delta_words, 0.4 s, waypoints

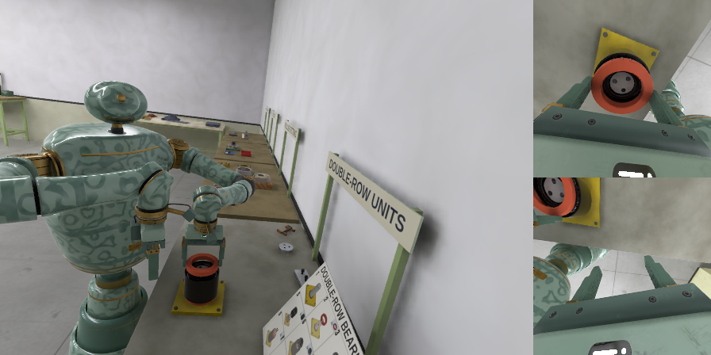R -225 425 567, 0 100 0, 43 0 -90, 75. L -136 528 739, 0 100 0, -98 0 -18, 98. Base. Camera 667, 4 29 96, 99 -13 0

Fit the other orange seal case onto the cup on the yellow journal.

R right 0 L down 18 near 1 tipaway 0 close 10 B500500500
